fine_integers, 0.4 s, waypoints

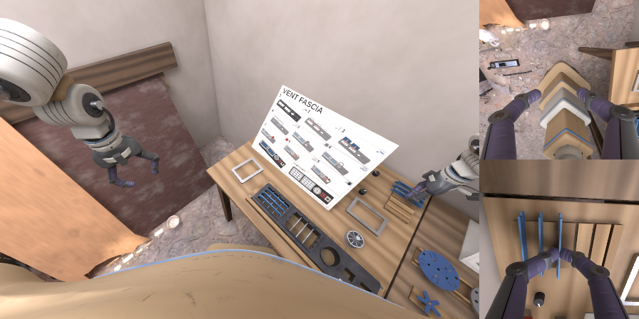R 379 -618 33, 0 0 -100, -72 69 0, 0, tips 0 -7 145, 0 7 146. L 293 297 210, 0 0 -100, 67 -74 0, 50, tips 0 34 146, 0 -33 147. Base. Camera 90 4 607, 58 5 -81, 8 -100 0
37874,-61839,3337,-12347,28882,-8,0,0,-668,14537,0,706,14598,29325,29655,20986,-29270,-11325,13,5025,0,3354,14618,0,-3331,14686,0,0,0

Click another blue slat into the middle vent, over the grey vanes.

36338,-59306,8942,-12402,28875,64,0,0,791,13755,0,-1507,13363,29315,29661,20993,-29272,-11326,12,5009,0,3384,14637,0,-3337,14680,0,-2,1
